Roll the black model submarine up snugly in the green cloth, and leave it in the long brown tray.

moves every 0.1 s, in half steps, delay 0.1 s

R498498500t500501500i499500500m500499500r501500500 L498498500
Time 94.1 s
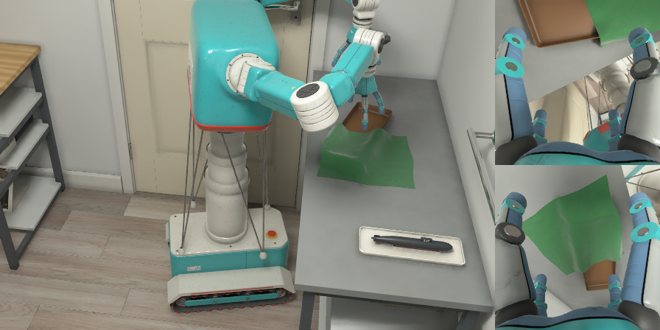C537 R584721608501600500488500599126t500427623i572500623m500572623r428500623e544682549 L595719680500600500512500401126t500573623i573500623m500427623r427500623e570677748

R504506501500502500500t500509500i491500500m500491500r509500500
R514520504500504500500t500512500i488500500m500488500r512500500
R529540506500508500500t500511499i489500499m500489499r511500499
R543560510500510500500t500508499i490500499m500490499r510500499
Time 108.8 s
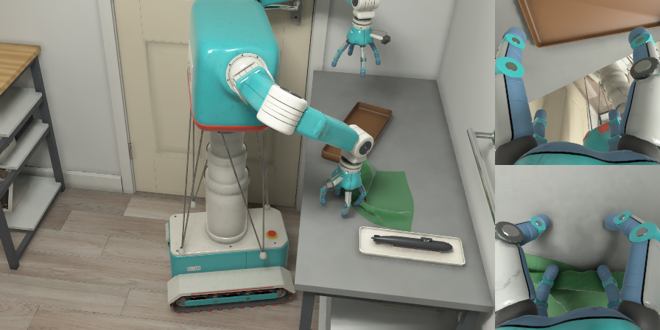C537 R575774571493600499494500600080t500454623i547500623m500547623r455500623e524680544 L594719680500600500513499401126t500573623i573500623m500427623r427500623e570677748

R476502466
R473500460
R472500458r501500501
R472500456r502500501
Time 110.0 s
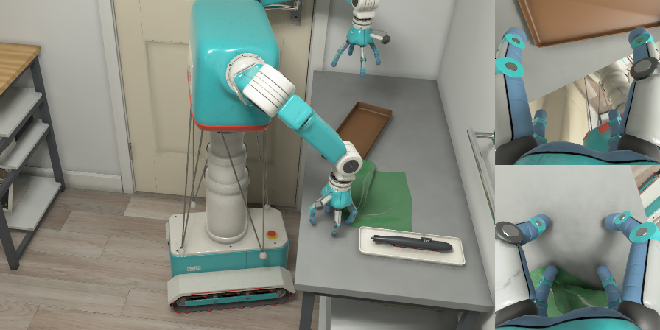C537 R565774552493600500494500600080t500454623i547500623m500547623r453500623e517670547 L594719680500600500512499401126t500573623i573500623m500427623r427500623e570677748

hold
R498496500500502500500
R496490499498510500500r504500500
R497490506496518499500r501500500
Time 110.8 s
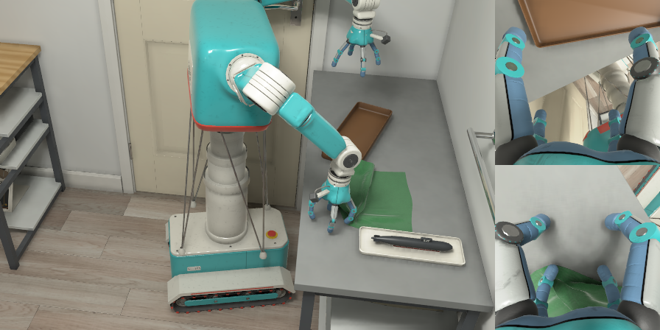C537 R565773556494600495518506598080t500453623i547500623m500547623r454500623e517669547 L595719680500600500512500401126t500573623i573500623m500427623r427500623e570677748

R501500520492528497500
R506500517494522497500
R512498512496516499500
R519498509496512499500
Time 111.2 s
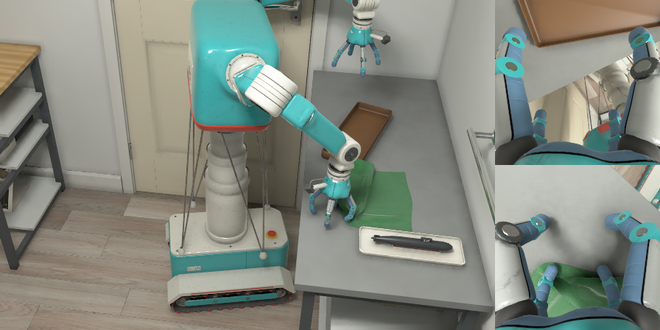C537 R567773559495599491534510593080t500453623i547500623m500547623r454500623e518671547 L594719680500600500512500401126t500573623i573500623m500427623r427500623e570677748

R523498507498510498500
R518500504498506498500
R510504501498504500500
R504504501
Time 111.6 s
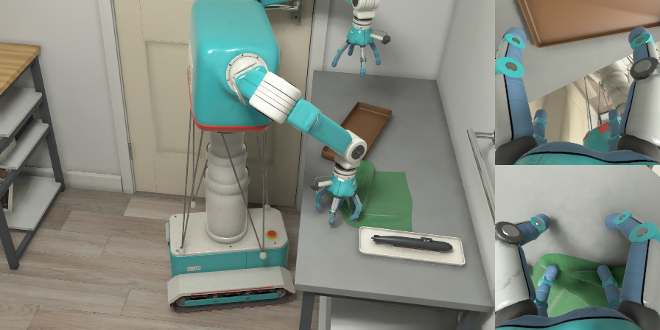C537 R570774560495599490539511591079t500453623i547500623m500546623r454500623e521675545 L594719680500600500512500401126t500573623i573500623m500427623r427500623e570677748

hold
R500502498
hold
Rm500502501
R493502495
R475500488
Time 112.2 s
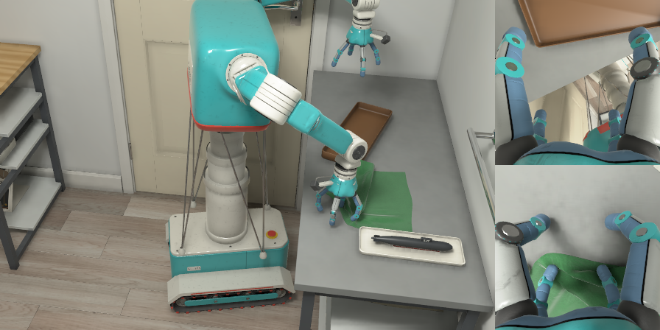C537 R570774560495599491539511591079t500453623i547500623m500546623r454500623e521675545 L594719680500600500512499401126t500573623i573500623m500427623r427500623e570677748

R458500480
R449500477m500499501 L498496500
R448500471m500497501
R455498461m500495501
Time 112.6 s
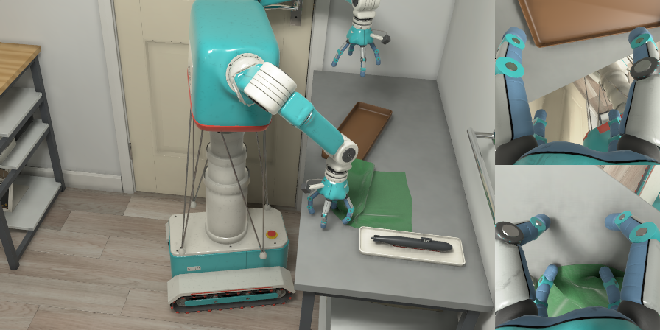C537 R562774556496599491540510591085t500453623i547500623m500552623r454500623e516667549 L595719680500600500513500401126t500573623i573500623m500427623r427500623e570677748

R460498454m500493501
R469498449m500493500
R475496450m500493500
R480496457m500494500
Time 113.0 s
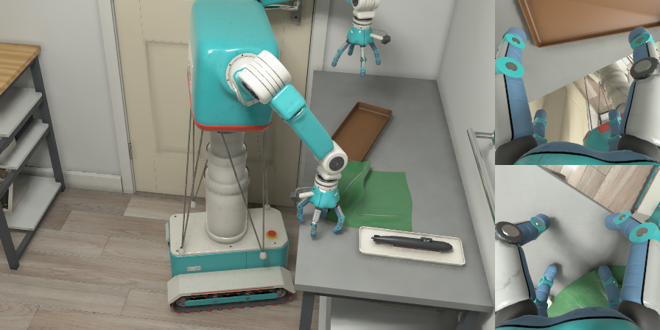C537 R556774547495599491540511591081t500454623i547500623m500548624r454500623e514664551 L595719680500600500512500401126t500573623i573500623m500427623r427500623e570677748

R484496468m500497500
R492498485m500501500
hold
Rm500502499
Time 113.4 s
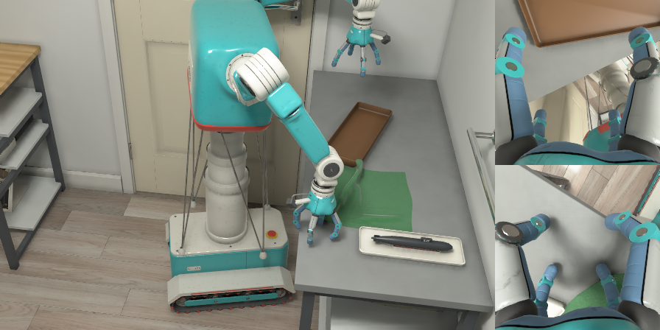C537 R554774541495599490540511591078t500453623i547500623m500545624r454500623e513662551 L594719680500600500512500401126t500573623i573500623m500427623r427500623e570677748

hold
R498492502m500501500
R497478506500498498500m500501500
R499470520
R499476538
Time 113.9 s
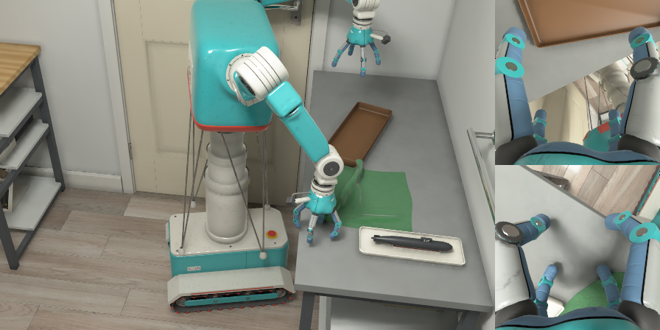C537 R553772542495599490539511591079t500453623i547500623m500546623r454500623e512661552 L595719680500600500512500401126t500573623i573500623m500427623r427500623e570677748

R497488550
R497496554
R496504546
R498514528
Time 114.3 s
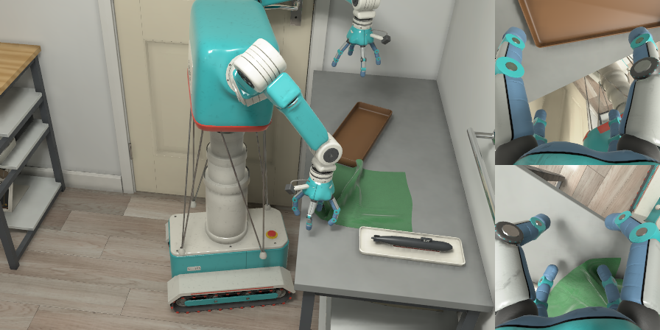C537 R553769552496599490539511592080t500453623i547500623m500547623r454500623e511658554 L595719680500600500513500401126t500573623i573500623m500427623r427500623e570677748

R498520512
R499522504
R495518495
R486508482
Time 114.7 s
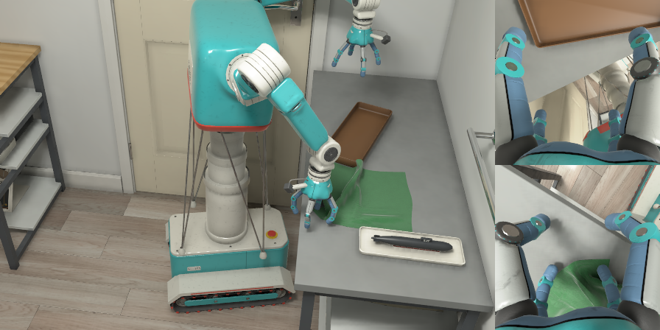C537 R553774555496599490539511592080t500453623i547500623m500547623r454500623e514661552 L595719680500600500512500401126t500573623i573500623m500427623r427500623e570677748

R480500471
R475500464
R473500462m500495501
R473498464m500493501
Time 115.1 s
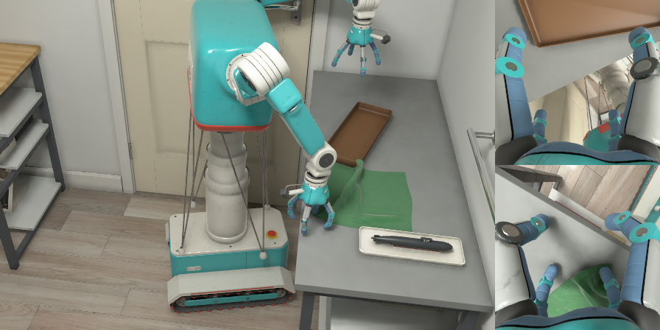C537 R549774550496600491539510592085t500453623i547500623m500552623r454500623e513659554 L595719680500600500512499401126t500573623i573500623m500427623r427500623e570677748

R478486469m500491501
R488460482m500491500
R506442503m500497500
R522444529500500500500m500501500
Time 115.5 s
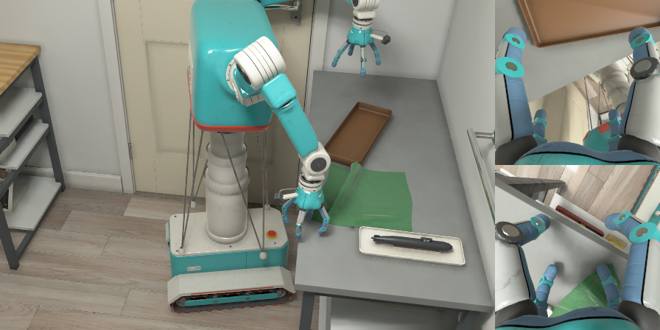C537 R546771545496599490539510592078t500454623i547500623m500545623r454500623e510656556 L595719680500600500512500401126t500573623i573500623m500427623r427500623e570677748

R538456550502500498500
R551466566504502499500m500502500e501504496
R560472577504504499500e512518484
R563476583
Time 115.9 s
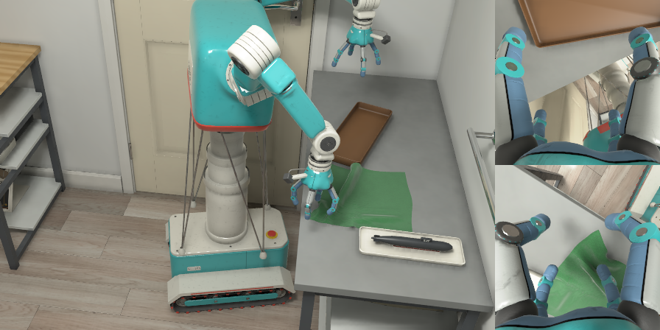C537 R553761555497600492539509591079t500453623i547500623m500546623r454500623e508653559 L595719680500600500513500401126t500573623i573500623m500427623r427500623e570677748

R561478581502502498500
R561476581504502499500
R561476581504502499500
R561476581504502499500
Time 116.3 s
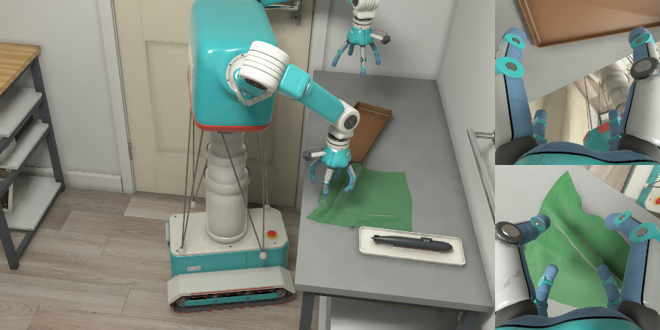C537 R567756573497600494541507591079t500453623i547500623m500546623r454500623e514660553 L595719680500600500512500401126t500573623i573500623m500427623r427500623e570677748

R563476581505502497500
R563476581505502497500
R553478570e585636482
R532486545
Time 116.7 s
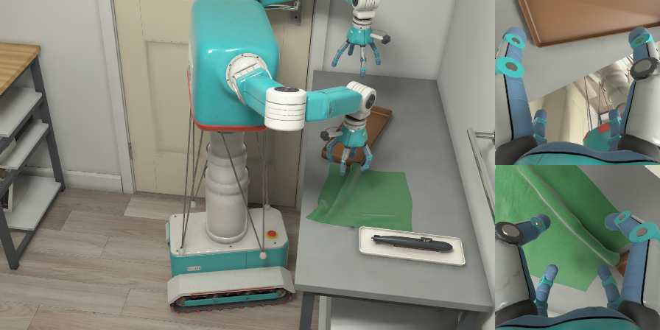C537 R582750593499600497543503590079t500453623i547500623m500546623r454500623e534692543 L594719680500600500512500401126t500573623i573500623m500427623r427500623e570677748

R513492522500500500500
R506496513
R509496511
R508494513
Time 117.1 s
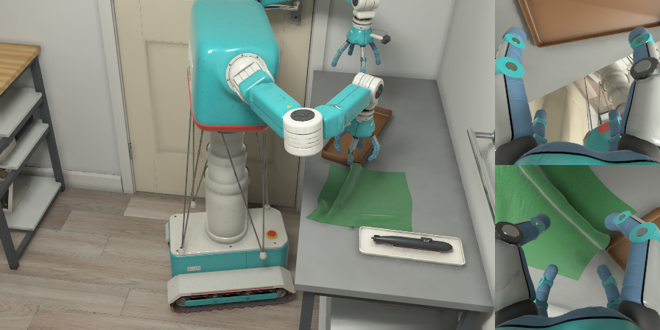C537 R585749597499600497543503590079t500453623i547500623m500546623r454500623e539697544 L594719680500600500512500401126t500573623i573500623m500427623r427500623e570677748

R508494515e516504504
R510494517e515478506
R510494516502500498500e511456510
R508494513e510448514
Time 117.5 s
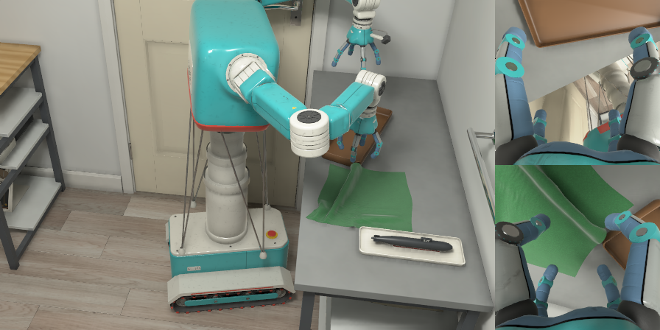C537 R588748601499600498543503590079t500453623i547500623m500546623r454500623e543694546 L595719680500600500512500401126t500573623i573500623m500427623r427500623e570677748

R508494513e510448514
R508494513500502500500e512448516
R509494511502502500500e510448517
R510492514e511448520
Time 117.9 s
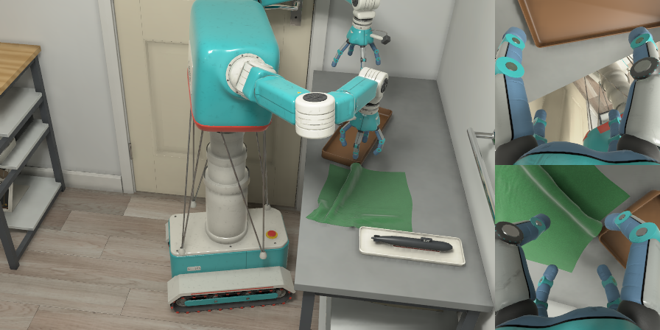C537 R590747604499600498543502590079t500453623i547500623m500546623r454500623e545686549 L595719680500600500512500401126t500573623i573500623m500427623r427500623e570677748

R512492516e517450525
R514492518500502500500e518452527
R512492518e518458527
R512492518e517464525
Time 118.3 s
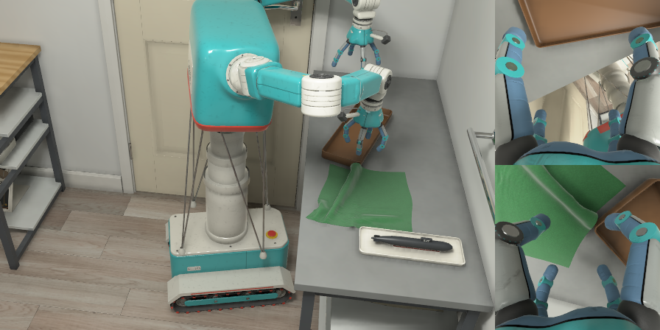C537 R593746608499600499544501590079t500453623i547500623m500546623r454500623e549673555 L595719680500600500513500401126t500573623i573500623m500427623r427500623e570677748

R512492518e517470525
R514492518500500498500e515474522
R517490521e519476525
R519488525e524476530
